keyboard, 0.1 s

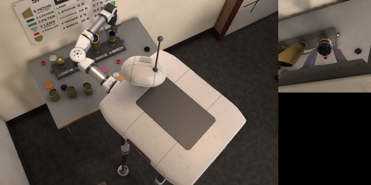R -106 1568 1135, 0 100 -1, 88 0 48, 53. Base. Camera 1719, 4 91 41, 100 -5 0

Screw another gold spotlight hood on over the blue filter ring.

> r7 z22
